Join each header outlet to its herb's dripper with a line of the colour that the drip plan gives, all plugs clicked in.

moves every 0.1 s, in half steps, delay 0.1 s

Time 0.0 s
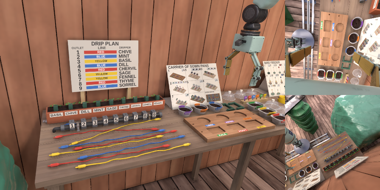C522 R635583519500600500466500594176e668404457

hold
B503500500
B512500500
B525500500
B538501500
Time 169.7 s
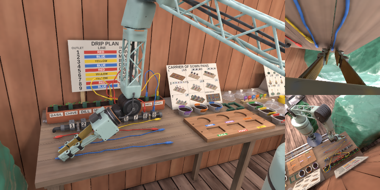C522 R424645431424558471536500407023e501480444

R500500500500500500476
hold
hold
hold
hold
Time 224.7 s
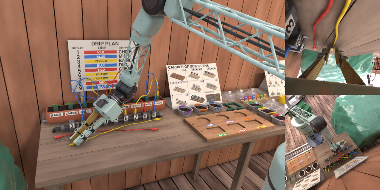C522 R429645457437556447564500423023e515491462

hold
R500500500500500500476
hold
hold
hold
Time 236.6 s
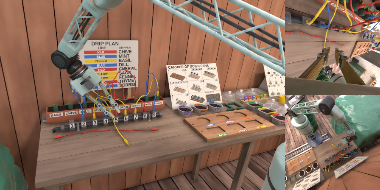C522 R469621482561579503573442536023e489476426

R510520498461512512500
R512520499461512512500
R510518498461510514500
R510522498461510516500
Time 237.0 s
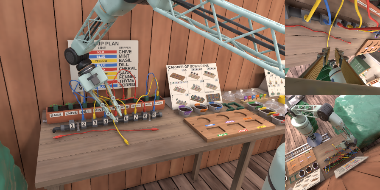C522 R471624481555580477579458544023e495483438

R512518499463510518500
R512518499463510520500
R510518498463510522500
R512520499463510522500
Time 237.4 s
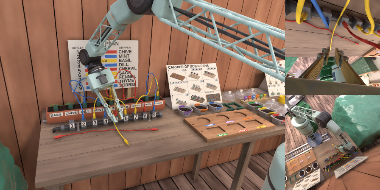C522 R473628481544577454585480548023e502491450

R516528499469508519500
R522538497477508513500
R520534497486506507500
R510518500
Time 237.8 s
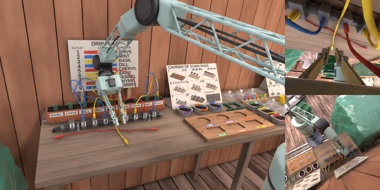C522 R477634480533571438589498546023e509501460

R502504500
hold
hold
hold
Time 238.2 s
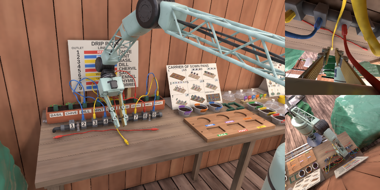C522 R478635480532570437589500545023e510503462

R509504480
R518510459
R525514445500498500500
R525518445
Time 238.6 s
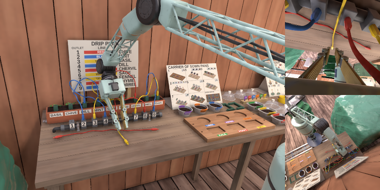C522 R480636474532570436589500545023e510500461

R520526457
R516534469
R509534484
R504526492
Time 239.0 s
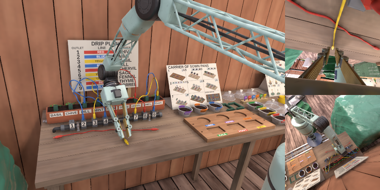C522 R484643466533570437589500546023e509496459

R500514498
hold
R500500500
R500500500500500500476
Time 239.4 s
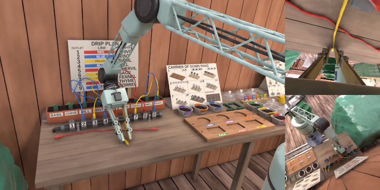C522 R484645465533570437589500546023e509498459

hold
hold
hold
hold
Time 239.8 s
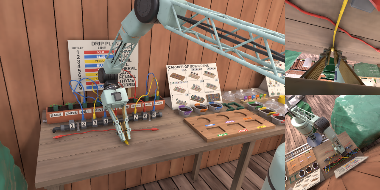C522 R484645465533570437589500546012e509498459

hold
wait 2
R492476504502500500500
R482452505504498500500
R466440508514494499500
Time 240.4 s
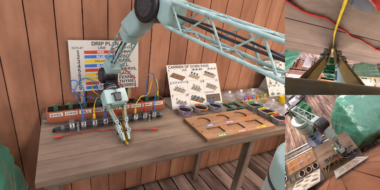C522 R484644465533570437589500546011e509497459

R458446508524490493500
R456456508531488487500
R458468506535488488500
R460478506537490488500
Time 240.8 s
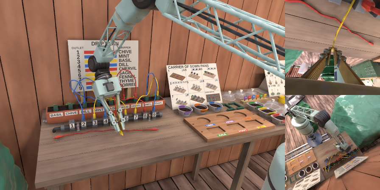C522 R476632467538577449586490549011e504486449

R460480506539490490500
R460482508538488492500
R456482508538488492500
R454482508538490494500
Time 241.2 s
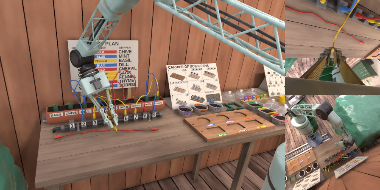C522 R468628469547584473582471550011e496477436

R454482506540490496500
R452482508540490500500
R450482508540490502500
R448482507540488504500
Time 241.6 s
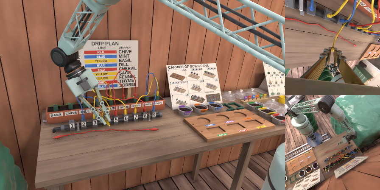C522 R458624470550587498578456545011e489472423

R448480507540488506500
R444478507540488510500
R442480507537488514500
R440478507535488516500
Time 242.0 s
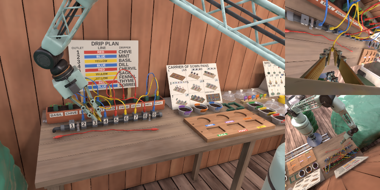C522 R447620472545586525577448537011e484467410

R439476509535488518500
R435476511533488522500
R433476509531488526500
R431474509527488527500
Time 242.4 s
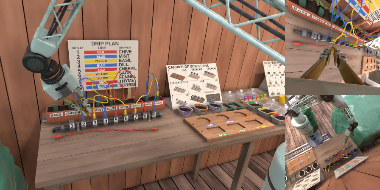C522 R434615474533582548581450531011e482462400

R429474511525488529500
R425478512520488533500
R423480514518486535500
R421486518512486537500
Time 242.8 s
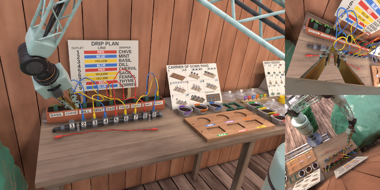C522 R419610476513577563588462529011e482457393

R421496524508488538500
R422516538502490540500
R427530551500490540500
R439532563500492534500
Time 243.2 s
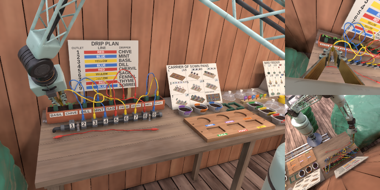C522 R403609481490573567593483532011e482458395

R453528568499494526500
R465516564501496516500
R477510553
R489502529502498504500
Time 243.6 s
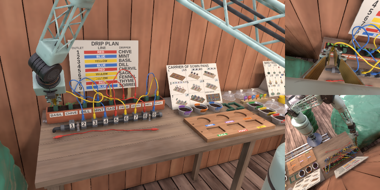C522 R392615494477571566594499534011e482465404

R497500512
hold
hold
hold
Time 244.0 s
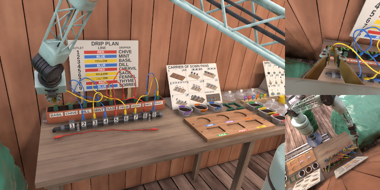C522 R391615498475570567594500535011e482467406

hold
R500508498502500502500
R502514496504500502500
R500516502504500502500
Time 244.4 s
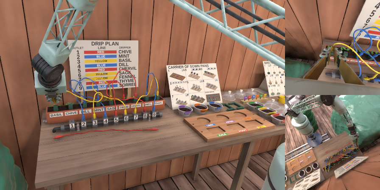C522 R391615498475570567594501535011e482467406

R498512508
R496510510
R496506508
R498504506
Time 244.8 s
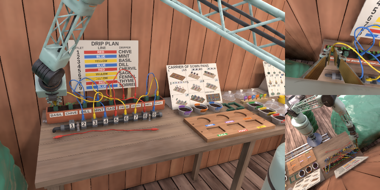C522 R390618499474569568594501535011e480470407

R498504506
R500508502
R500516500
R500526498
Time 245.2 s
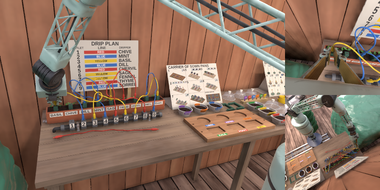C522 R390619500474569568594501535011e480471407

R500532498500500500500
R502530498
R502524500
R502508500
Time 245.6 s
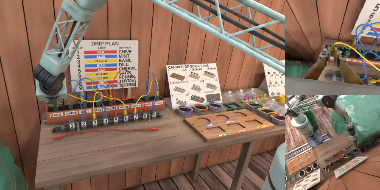C522 R390621500473567570594501535011e479473407

R500500500
R500498500
hold
hold
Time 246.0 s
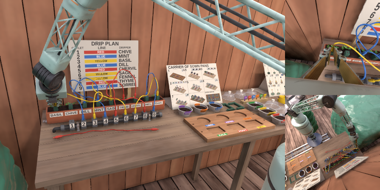C522 R390621500474569568594501535011e480473408

R500498500498502498512
hold
hold
hold
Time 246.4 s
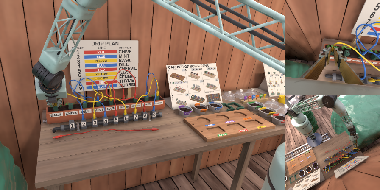C522 R390621500475569568594501534020e480473408

R502492490
R509472474
R516454459498504500500
R520450453490516502500
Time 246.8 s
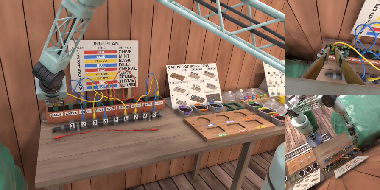C522 R391619497474568568594501535023e480470406

R520460459484526501500
R518468465478530503500
R516476469474532503500
R515478471472532505500
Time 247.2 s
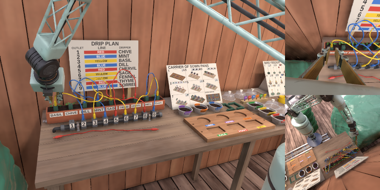C522 R395610488481574565598507521023e483460400

R513482471470530505500
R515482473470526507500
R515484473468524508500
R515486471466524508500
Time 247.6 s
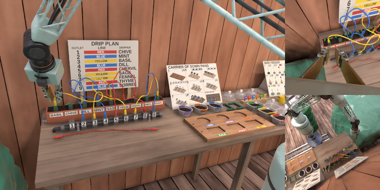C522 R398606482490585552599513498023e486455400

R515494473466524508500
R519500475466522508500
R519508479463520510500
R517516485463520512500
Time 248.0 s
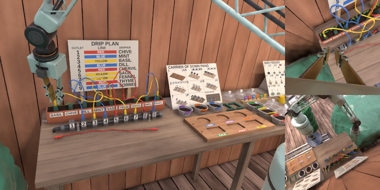C522 R402604476492593535596517478023e490452404

R514524491463520512500
R512526493463520512500
R512526497463520514500
R510528498463520516500
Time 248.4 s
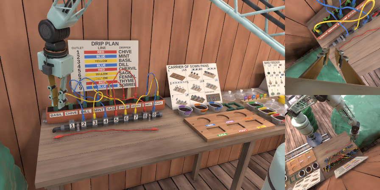C522 R405608474488598514590517460023e495453413

R508528498465520518500
R508526500467520518500
R510526500467520518500
R510524500467520520500
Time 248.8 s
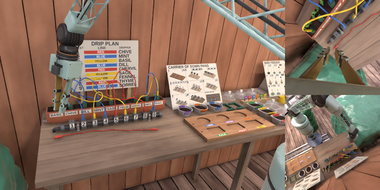C522 R407614473478597494581515444023e499457424

R512526501467522520500
R512524501469522521500
R510526502471522521500
R512524503471524521500
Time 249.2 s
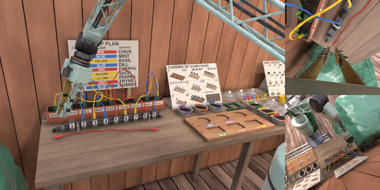C522 R409619473465591479570510429023e504461434

R514526501473526521500
R516530501473528521500
R518534501477524517500
R522540503485516511500
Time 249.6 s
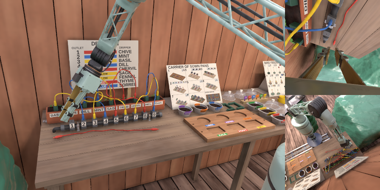C522 R412625472449581471554504416023e509466443

R520534501492508506500
R510518502
R504504502
hold
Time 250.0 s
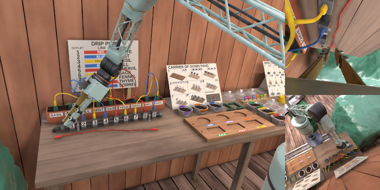C522 R416631473442576469547500412023e511471448

hold
R481518487496506510500
R463536478491510520500
R459554478489514521500
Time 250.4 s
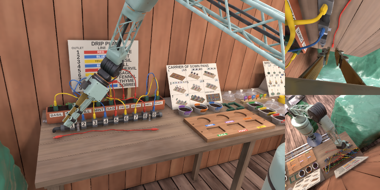C522 R415632472441574469546500411023e511472449

R467554484491514520500
R481546489495510514500
R488538495
R496518498
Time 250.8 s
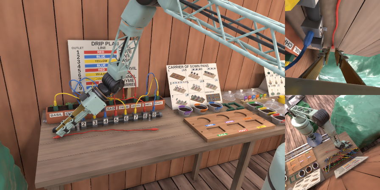C522 R408643468430565470539499408023e506485452

R500506500
hold
hold
hold
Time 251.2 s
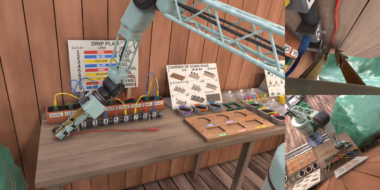C522 R407645468429564470538500408023e506487452

R500500500500500500476
hold
hold
hold
hold
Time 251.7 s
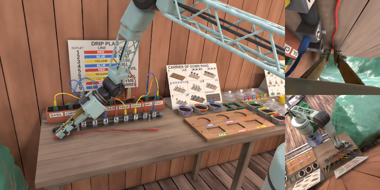C522 R407645468429564470538500408012e506487452

hold
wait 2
R504478504502498498500
R508456508502494496500
R510456508507484488500
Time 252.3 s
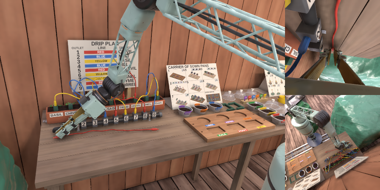C522 R407644468429564471539501408011e506486452

R506474506511474481500
R504488504515472477500
R504486504517474477500
R504486504521476477500
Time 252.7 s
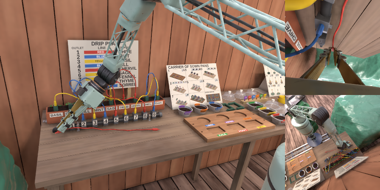C522 R409638470441573466552502415011e507480449

R504490504523476475500
R504492502525478473500
R504490504527480473500
R502488504527480475500
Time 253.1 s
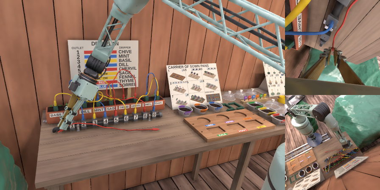C522 R410635471459586469566504425011e503475443

R502488504529480475500
R502490502529482475500
R504490502531482475500
R504490504533482478500
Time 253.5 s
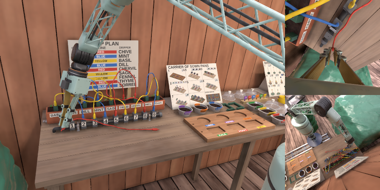C522 R411633471476595481577506436011e497471433

R504488506535482480500
R504488504535484480500
R502488504535484480500
R502490504535482482500
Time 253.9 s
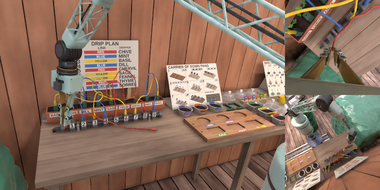C522 R412630473490600500585509448011e492467423

R502488504535482484500
R502486504535480486500
R504486504535480486500
R504488504535478488500
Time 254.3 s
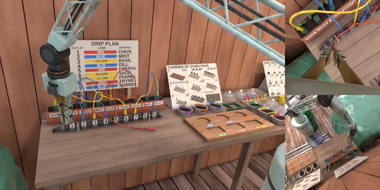C522 R412628474499598522592510462011e487463413

R504488504535478488500
R504486506535476490500
R502484506532474494500
R502484506528472495500
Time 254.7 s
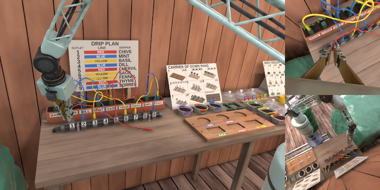C522 R414625475500590543598509480011e484461404

R504484506526472497500
R504486506522472499500
R504486504520472501500
R506490508516470503500
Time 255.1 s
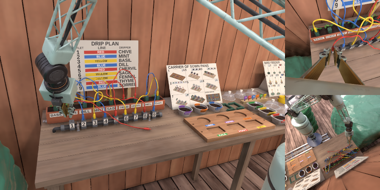C522 R414622476491581557600509502011e484457399

R508498510510472502500
R509508512506474502500
R508526508504482502500
R506538506
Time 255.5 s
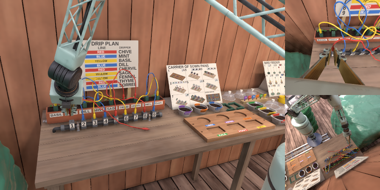C522 R416621478478576561597510523011e487454401

R502532504
hold
hold
hold
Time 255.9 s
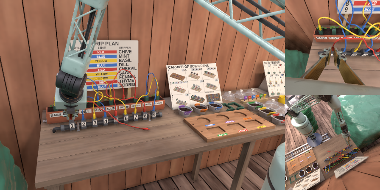C522 R416627479475575561596511527011e486458403

hold
hold
hold
R502508500502500498500
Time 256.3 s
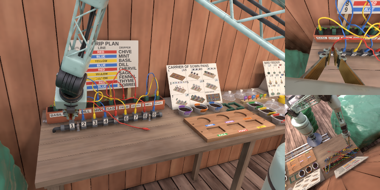C522 R416627479475575561596511526011e486458403

R504514498506500498500
R500514502
R498510506
R498508510
